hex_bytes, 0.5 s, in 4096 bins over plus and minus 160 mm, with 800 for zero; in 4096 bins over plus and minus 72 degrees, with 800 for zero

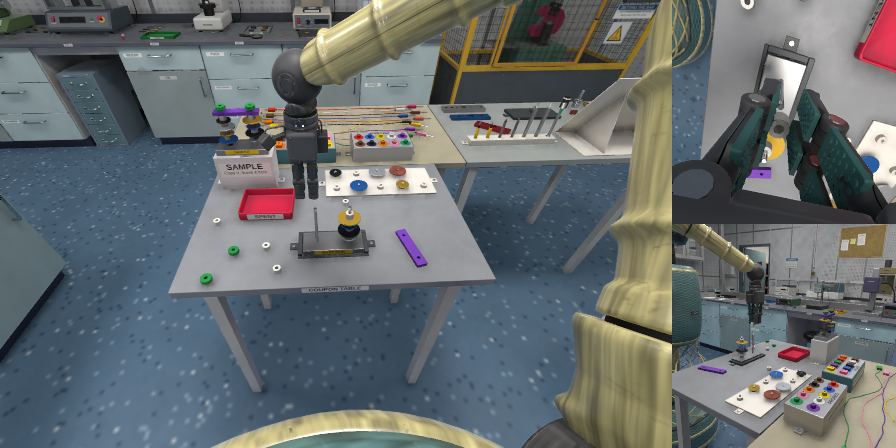R -65 400 549, 0 100 1, -5 -1 100, 18. Camera 594, 0 68 73, 100 0 0

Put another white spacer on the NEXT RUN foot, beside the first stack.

7F37FF922800800800E6C
